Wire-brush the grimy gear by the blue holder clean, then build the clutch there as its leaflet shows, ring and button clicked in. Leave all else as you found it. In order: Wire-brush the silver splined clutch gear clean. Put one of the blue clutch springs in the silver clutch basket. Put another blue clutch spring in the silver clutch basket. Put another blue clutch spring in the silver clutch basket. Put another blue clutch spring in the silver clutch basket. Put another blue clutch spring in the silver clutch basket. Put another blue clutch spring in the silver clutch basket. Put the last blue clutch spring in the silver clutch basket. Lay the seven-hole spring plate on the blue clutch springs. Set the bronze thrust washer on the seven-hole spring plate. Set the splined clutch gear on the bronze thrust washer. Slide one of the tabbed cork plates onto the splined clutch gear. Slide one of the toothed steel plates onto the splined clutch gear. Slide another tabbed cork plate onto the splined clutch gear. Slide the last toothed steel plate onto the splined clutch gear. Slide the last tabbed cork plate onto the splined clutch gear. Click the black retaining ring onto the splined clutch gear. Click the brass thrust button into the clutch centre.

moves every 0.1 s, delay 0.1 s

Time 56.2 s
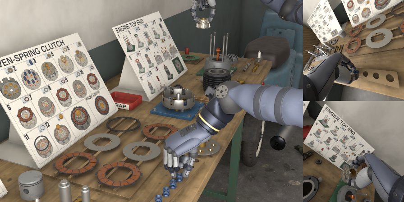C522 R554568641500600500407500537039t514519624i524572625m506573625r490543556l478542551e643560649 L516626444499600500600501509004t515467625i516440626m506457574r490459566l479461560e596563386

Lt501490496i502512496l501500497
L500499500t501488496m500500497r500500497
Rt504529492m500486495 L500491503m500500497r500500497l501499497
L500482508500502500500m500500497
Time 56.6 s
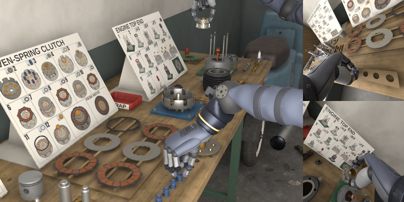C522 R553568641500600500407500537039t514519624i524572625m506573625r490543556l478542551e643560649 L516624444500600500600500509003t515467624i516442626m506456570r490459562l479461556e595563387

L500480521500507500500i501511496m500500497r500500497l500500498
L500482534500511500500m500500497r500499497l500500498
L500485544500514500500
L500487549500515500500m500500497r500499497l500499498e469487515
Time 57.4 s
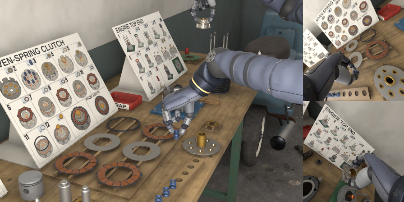C522 R554568641500600500407500537039t514519624i524572625m506573625r490543556l478542551e644560649 L516612481499600500595500470003t515467624i516442625m506456564r490458557l478459551e572553399

L500493551500517500500t501488497i502512496m500499499r500499499l500499499
L500494551500517500500
L500494551501517500500l500499500
L500495551501517500500e475489535
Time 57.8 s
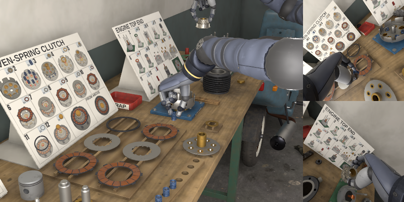C522 R553568641500600500407500537039t514519624i524572625m506573625r490543556l478542551e643560649 L516609504500600500584500445003t515467624i516442625m506455563r490457556l478458551e559548414

L500496551501516500500e476489539
L500496551500516500500e478492539
L500497551500517500500e480495541
L500498552501516500500e483496540
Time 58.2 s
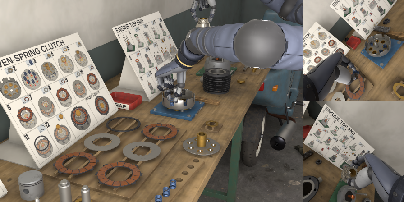C522 R554568641500600500407500537039t515519624i524572625m506573625r490543556l478542551e643560649 L516608527500600499567499426003t515467624i516442625m506455563r490457556l478458551e549543432

L500499551501515500500
L500502550501515500500
L500506545501514501500
L500510537501512501500
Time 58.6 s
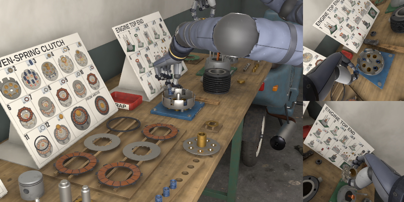C522 R554568641500600500407500537039t515519624i524572625m506573625r490543556l478542551e643560649 L516609549500600500548499412003t515467624i516442625m506455563r490457556l478458551e543545451

L500516521500507500500
L500519507e498507509
L500512500
hold
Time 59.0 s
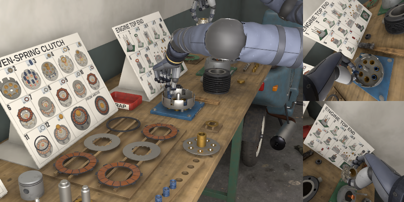C522 R553568641500600500407500537039t515519624i524572625m506573625r490543556l478542551e643560649 L516616555500600499543499410003t515467624i516442625m506455563r490457556l478458551e542549457

hold
hold
L500504500
L500509500
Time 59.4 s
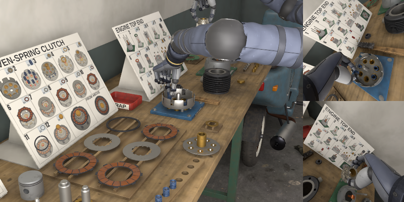C522 R554568641500600500407500537039t515519624i524572625m506573625r490543556l478542551e643560649 L516616555500600500543499410003t515467624i516442625m506455563r490457556l478458551e542549457

L501512499
L501512499
L500510500
L500508500
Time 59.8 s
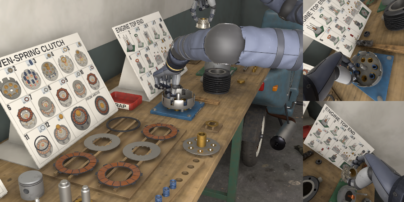C522 R553568641500600500407500537039t515519624i524572625m506573625r490543556l478542551e643560649 L516621555500600500543499410003t515467624i516442625m506455563r490457556l478458551e541552457

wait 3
Lt501494498i501506498
Lt500499500i500501500
Lt500502500i500498500
Lt500503500i500497500
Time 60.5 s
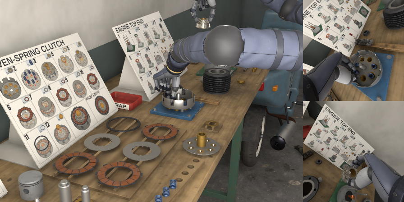C522 R554568641500600500407500537039t515519624i524572625m506573625r490543556l478542551e643560649 L516623555500600500543499410005t515468625i516441626m506455563r490457556l478458551e541552457

Lt500504500i499496500
Lt500504500i499495500m500500502r500501502l500501501
Lt500502500m500503504r500503503l501503503
Lm500501507r500502506l500501504
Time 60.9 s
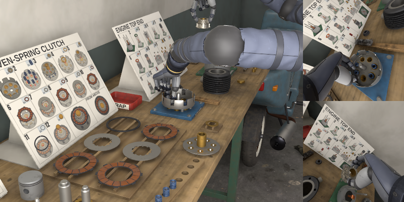C522 R554568641500600500407500537039t515519624i524572625m506573625r490543556l478542551e643560649 L516622555500600500543499410011t515472625i515436626m507455564r490458557l478459551e541552457

Lm500500504r500501504l501501503
Lm500500503l500499504
L500495500m500500502r500500502l501501504
L500485500l501501504
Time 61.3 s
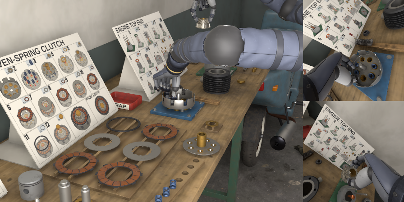C522 R554568641500600500407500537039t515519624i524572625m506573625r490543556l478542551e643560649 L516622555500600499543499410012t515472625i515434626m507457569r490459562l478460556e541552457

L500477495501498500500m500500502r500500502
L501473487501495500500m500500502r500500502l500500501e504482486
L500477474500491500500m500500502r500500502
L499487460500486500500m500500502r500500502
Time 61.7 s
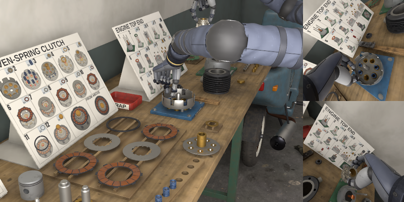C522 R553568641500600500407500537039t515519624i524572625m506573625r490543556l478542551e643560649 L516612551500600500548500412011t515472625i515434626m507457571r490460564l479461559e543546451

L498496451500483500500m499500502
L499500449500483500500
L499502450499483500500m500499501e514499463
L499502451499483500500m500499501e516499464
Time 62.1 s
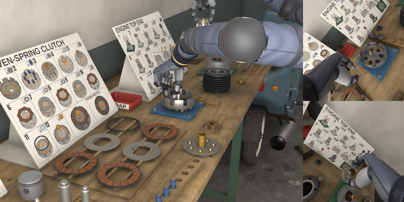C522 R553568640500600500407500537039t515519624i524572625m506573625r490543556l478542551e643560649 L515611530500600501568501427011t515472625i515434626m506457573r490460566l479461559e549545432

L499502452500483500500e518503463
L499504451500483500500e519506466
L499505451499483500500
L499505451499483499500
